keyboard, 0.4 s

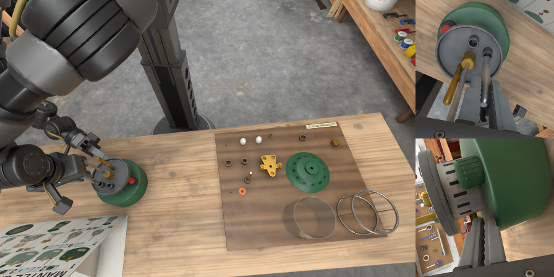R -395 650 249, 81 30 -50, -25 96 16, 3. L -373 513 151, -8 98 20, -93 0 -37, 11. Base. Camera 735, -6 89 45, 100 6 0

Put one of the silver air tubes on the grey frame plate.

R> z4 L> f4 s1 x11
